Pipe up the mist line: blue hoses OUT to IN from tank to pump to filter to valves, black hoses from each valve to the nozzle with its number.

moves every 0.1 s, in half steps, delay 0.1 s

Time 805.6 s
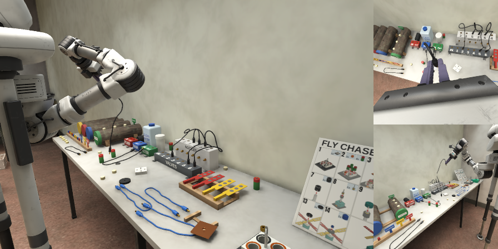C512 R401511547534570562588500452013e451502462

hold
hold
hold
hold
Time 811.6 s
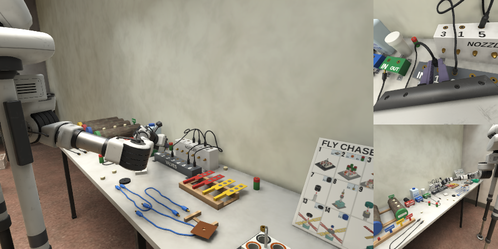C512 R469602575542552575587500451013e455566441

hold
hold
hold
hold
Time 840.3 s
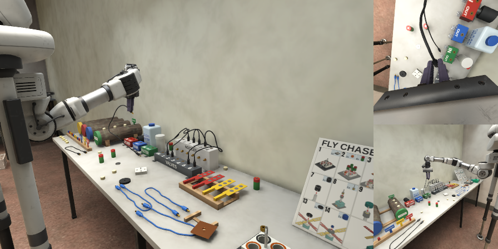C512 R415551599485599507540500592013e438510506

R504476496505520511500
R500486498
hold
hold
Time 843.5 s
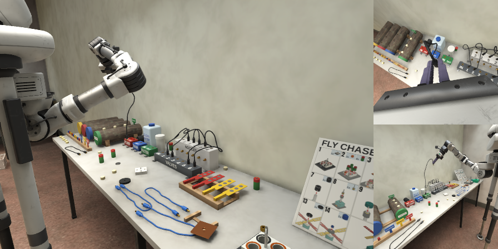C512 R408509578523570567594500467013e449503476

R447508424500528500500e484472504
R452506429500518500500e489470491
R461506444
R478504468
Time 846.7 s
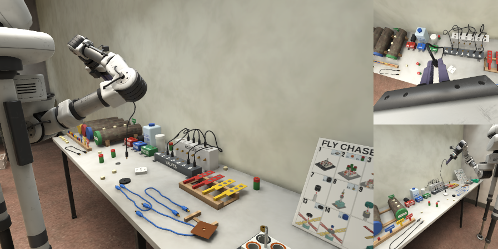C512 R413512542534571562588500452013e454509451

hold
hold
hold
hold
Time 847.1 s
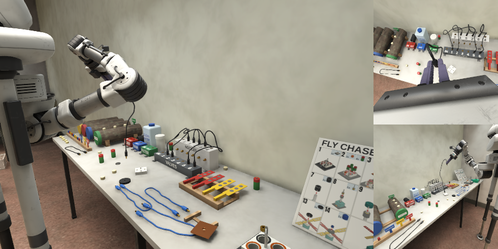C512 R413512542534571562588500452013e454509451

hold
hold
hold
hold
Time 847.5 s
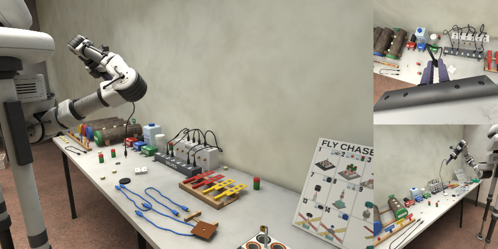C512 R413512542534571562588500452013e454509451

hold
hold
hold
hold
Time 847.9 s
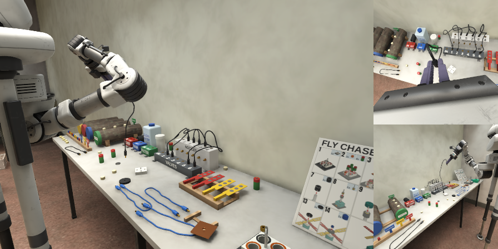C512 R413512542534571562588500452013e454509451

hold
hold
hold
hold
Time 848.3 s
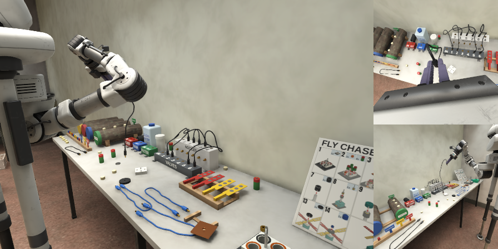C512 R413512542534571562588500452013e454509451

hold
R500520500
R500544500
R500572500
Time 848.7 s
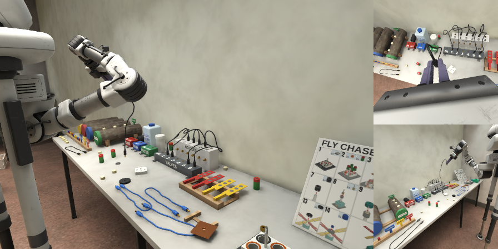C512 R412514542534571562588500452013e455511450

R502590500
R510602503e514556480
R525604505e513564470
R547598509e510574461
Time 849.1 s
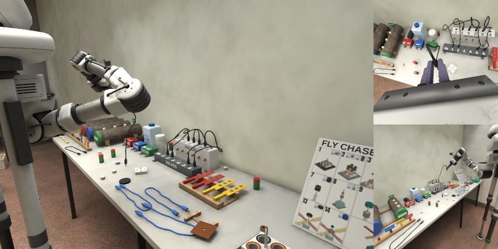C512 R414532542534570562588500452013e457522447

R564588511502500500500e505580453
R576580513502500498500
R582576515504500498500
R584576516
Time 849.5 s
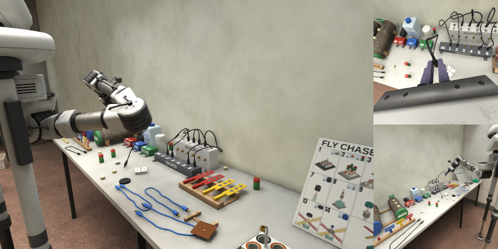C512 R427550545535570563588500452013e458539437

R584576516504500498500e487572453
R584574516e485562459
R584574514502502498500e484556468
R584574516502502498500e485554474
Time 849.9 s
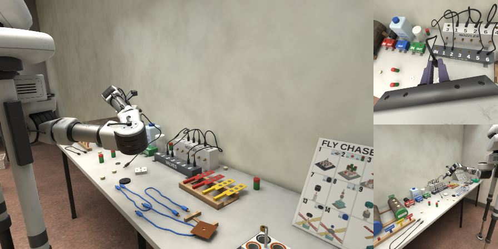C512 R444565548535568564588500452013e455552429

R582574517504500498500e483550476
R584574514e484548482
R584574514504500498500e484546488
R584576516e487542495
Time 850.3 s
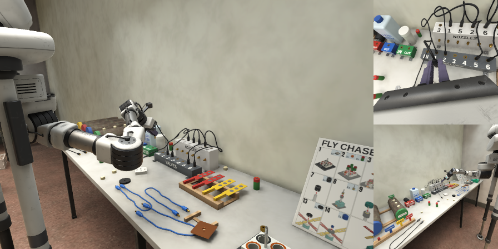C512 R461580551536567565588500452013e452562425

R582574517e490536501
R578570515e493532507
R570564514502500500500e495526509
R555550510e497518508
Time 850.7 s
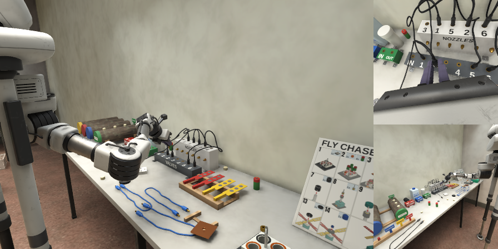C512 R477595555536566566588500452013e450569426

R541536507e499510508
R523518503
hold
R500500500
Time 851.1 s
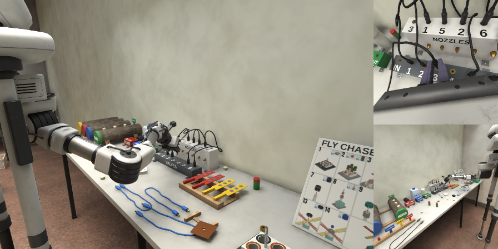C512 R484602556536565567588500452013e450570427

hold
hold
R498512502509502495500
R494522503517502490500
R494526503513500492500
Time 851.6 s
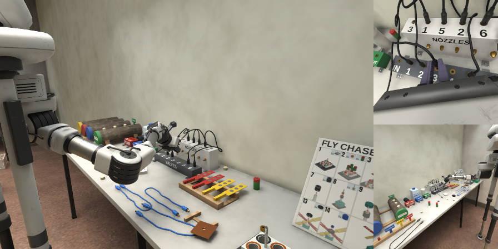C512 R484603556538562569587500451013e447576426

R498520500
R500516500
R500512500
R500510500
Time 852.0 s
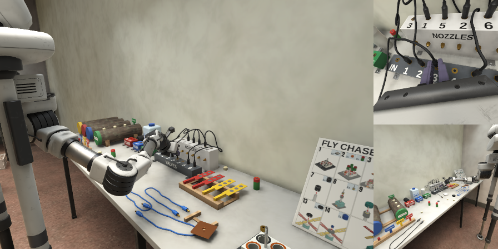C512 R483607556539558571587500452013e445579425

R500510500
R500512500
R500512500
hold
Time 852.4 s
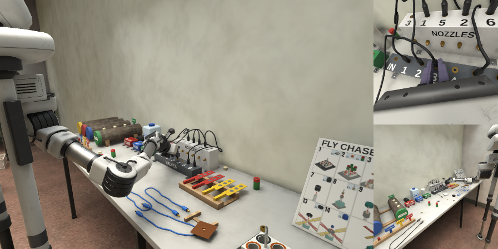C512 R483608556540558572588500452013e445580425

hold
hold
R500520500496500502500
R500532500495502505500
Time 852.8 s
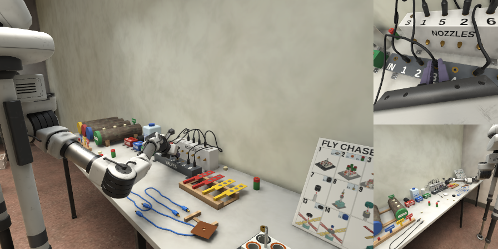C512 R483609556540557572588500452013e445581425

R500542498493502505500
R500548498491502505500e505500507
R500554498489500507500
R500556498
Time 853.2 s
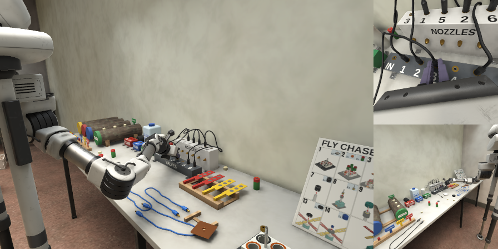C512 R483611556540557572587500451013e444581425

R498554498
R498548498
R500534498489502507500
R500518500491502505500
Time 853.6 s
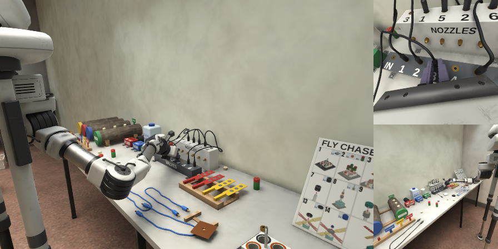C512 R483611556540557572587500451013e444582425

R500508500495502505500
R500500500496500502500
R500498500498500502500
hold
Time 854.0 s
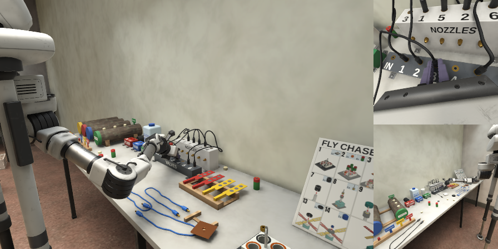C512 R483611556539559571587500451013e445581426

hold
R500498498500500500516
hold
R500500498
hold
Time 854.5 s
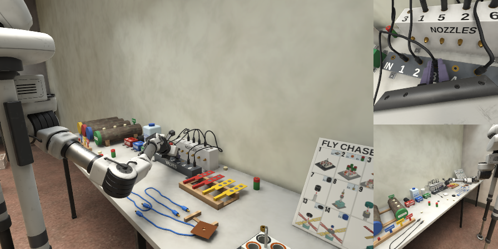C512 R483611556539559571587500451022e445581426

hold
R498498498500500500503
R490488487
R483474472498500500500
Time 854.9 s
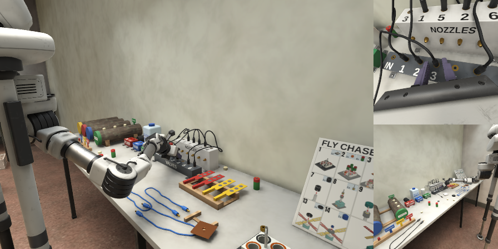C512 R482610555539559571587500451032e445580425

R469462459492504503500
R459458458483508510500e514452482
R455466473476512515500
R457478491470512520500
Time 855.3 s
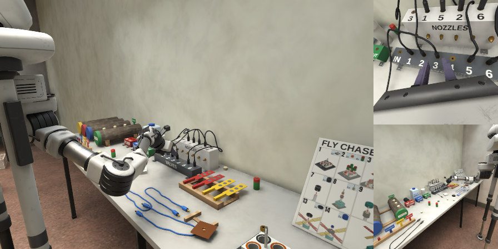C512 R475602548539567563585500447032e447573421

R459492507468514522500
R463496512468514522500
R463498514468514522500
R465498514471514524500e529456579
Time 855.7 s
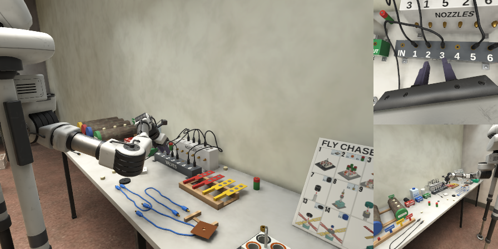C512 R467601550533584542579500439032e454564435

R464500516471514526500
R466498516471514526500
R464500516471514526500
R466498516473514525500
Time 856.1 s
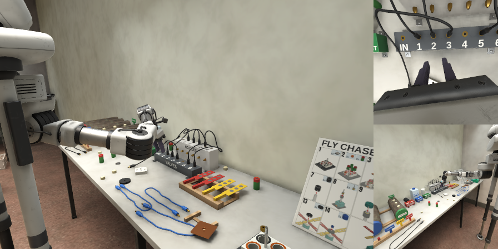C512 R460601553520596521573500432032e458558451

R464500516473514527500
R466500516475514527500
R466500516475514527500e496490569
R465500514475514529500e497476559
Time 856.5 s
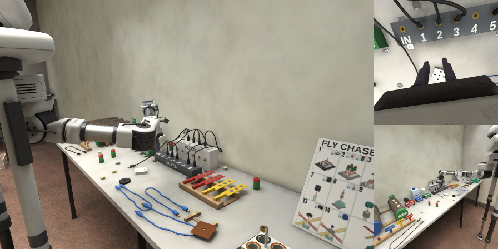C512 R453601556502600502566500425032e458556465

R463500514475514529500e496466555
R465500514477514529500e494468555
R466502516477514531500e492474549
R466502516479514531500e489486548
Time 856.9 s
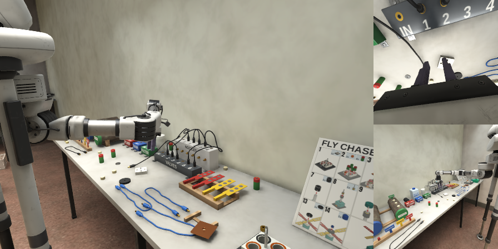C512 R446601559481597486558500419032e457550477

R463504514479514531500e489486544
R461506515480514533500e487496542
R457510515481514530500
R454516517485512528500
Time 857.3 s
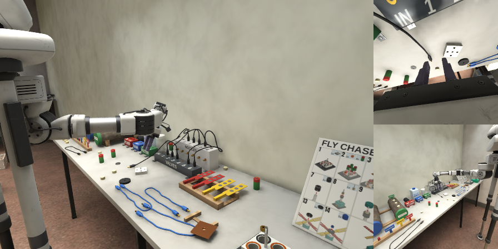C512 R438602562459588476550500413032e454549486

R457526513490508519500
R466532506
R482522502498502502500
R494510501
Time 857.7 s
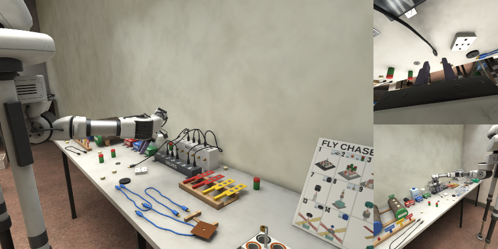C512 R431607564450583474546500411032e452555489

hold
hold
hold
R483514492498496504497
R466532482497494508500
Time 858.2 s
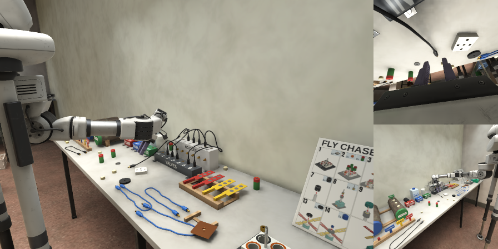C512 R430608563450582473547500412032e452556489

R453548477493490511500e494530497
R455554477493490511500
R466552484495492509500
R481546490
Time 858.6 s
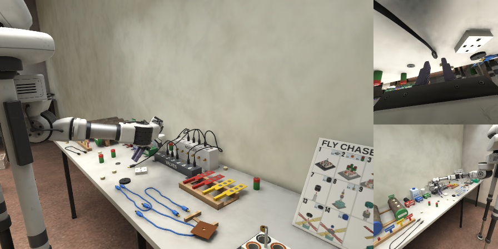C512 R422618559446577467552500415029e451563489

R494532497
R498522498
R500510500500500500500
hold
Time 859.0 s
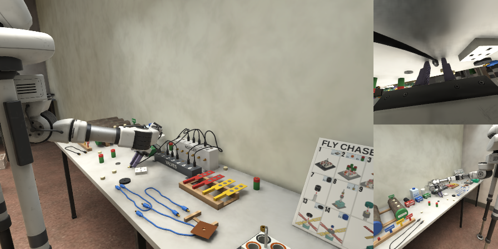C512 R421623559445577466552500415029e450566489

hold
R500500500500500500471
hold
hold
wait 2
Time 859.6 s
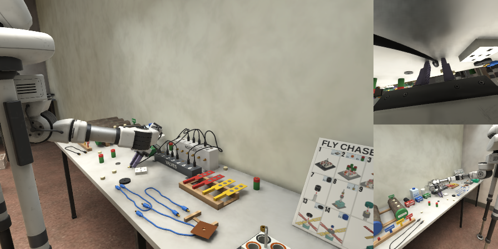C512 R421623559445577466552500415014e450566489

hold
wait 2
R500480500
R502456502
R506426503502500498500e512456501
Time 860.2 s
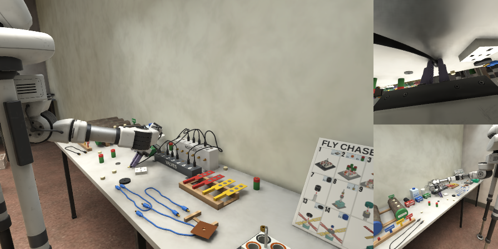C512 R421621559446577466552500415013e451564488

R513410507503500494500e518420498
R521400510510498485500e520404496
R528400513515498476500e516412486
R530408515519496470500e514424484
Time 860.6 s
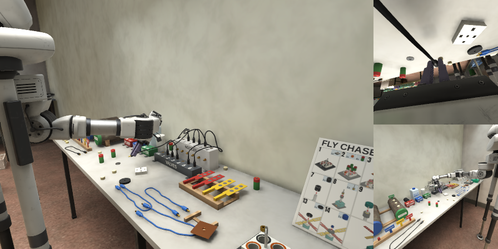C512 R424603560452582470553500415013e454547487

R532420514520496467500e508428481
R536430518522496467500
R542440519522498467500
R553446524522498465500
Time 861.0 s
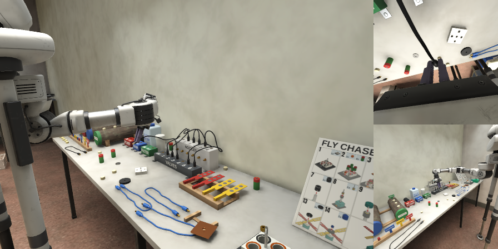C512 R431587563472594482555500417013e455534483

R559454525522498465500
R564462527522496465500
R568470528522496467500e500464482
R570478530524496467500e500468484
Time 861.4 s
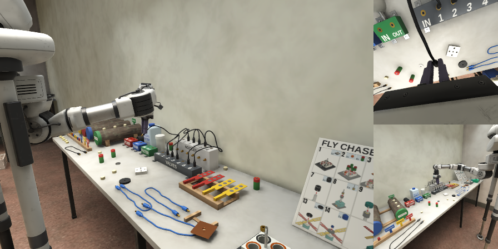C512 R443578568496600497557500418013e455526480

R570484530524498467500e504490481
R572486530524498467500
R572488532524498467500
R572488532524496465500
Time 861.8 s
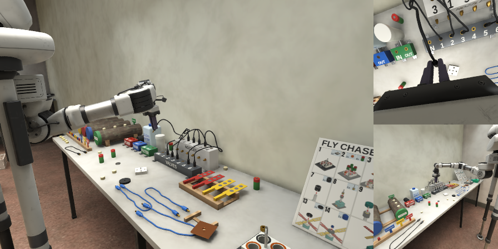C512 R457575575518597513558500419013e456525476

R572488532524496465500
R574488530524496467500
R574492532525498469500e504502483
R577502535525498469500e504510485
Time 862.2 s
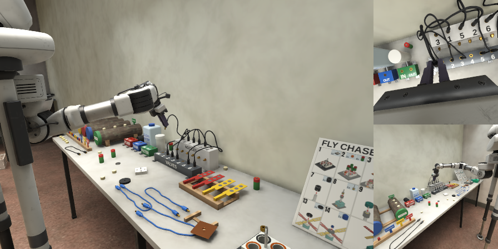C512 R472572581539587530560500420013e457525473

R581516539523498469500e504518498
R573540538519498476500
R560558535512498482500
R541560527507498491500
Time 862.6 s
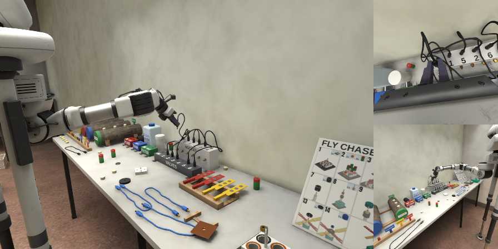C512 R487577589554573542561500421013e457531474

R526548519
R513528511
hold
hold
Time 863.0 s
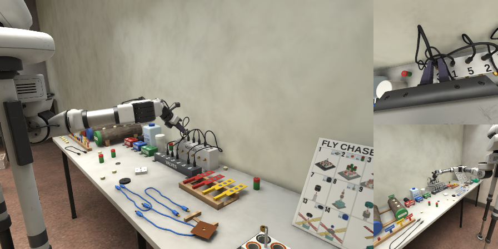C512 R492585592556571544562500421013e457536476

hold
hold
R498514500502500498500
R496526502e500508500
R496528502502500498500
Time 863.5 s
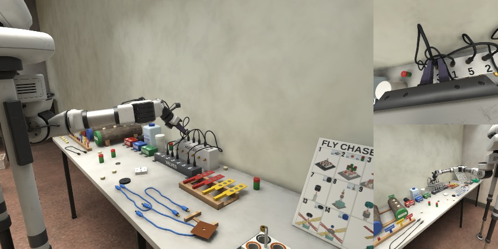C512 R491587592556570544562500421013e457537476

R498518502
R498516500
R500512500
R500510500
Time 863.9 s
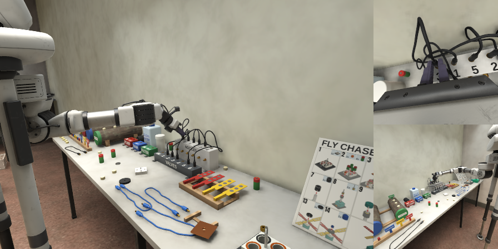C512 R491591593556569545562500421013e457539477

R500510500
R500512500
R500514500
R500514500498500502500
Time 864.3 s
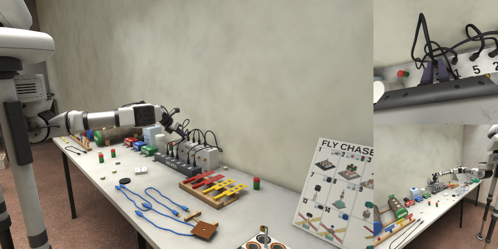C512 R491592593557569545562500421013e457540476

R500512500
hold
hold
R500522500496500504500
R500534498
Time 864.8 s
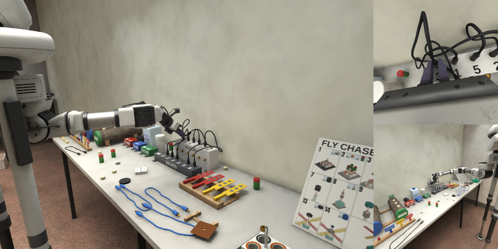C512 R491592593557569545562500421013e457540477

R498546498495500507500
R498550498493500507500e499510508
R498556498491500509500
R498560498491500511500
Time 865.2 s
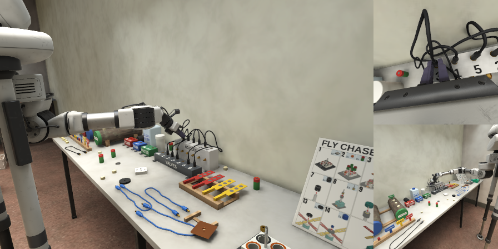C512 R491593593557569545562500422013e457541477

R498560498
R498558498
R498544498493500509500
R498528500495500507500
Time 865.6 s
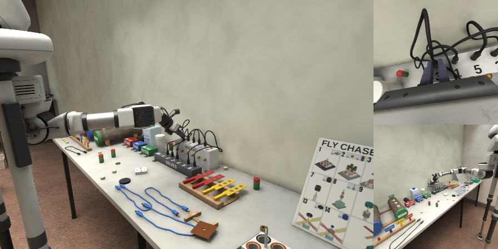C512 R491593593557568546562501422013e457541477

R500518500495500505500
R500510500
R500508500
hold
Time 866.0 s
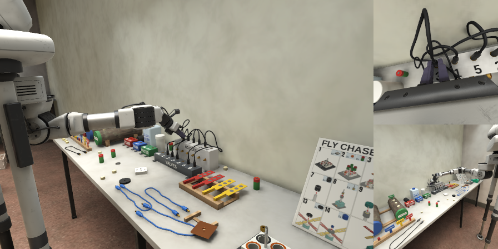C512 R491593593556569545562500422013e457541477

hold
R498522498
R498538498495500507500
R498550498491500511500
R500562500486500518500
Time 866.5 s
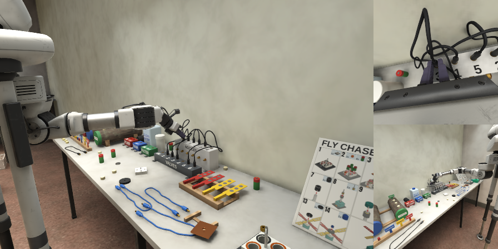C512 R491593593556569545562500422013e457541477

R500570500484500520500
R498576498484500520500
R498576498489500513500
R498576498493500509500e499518508
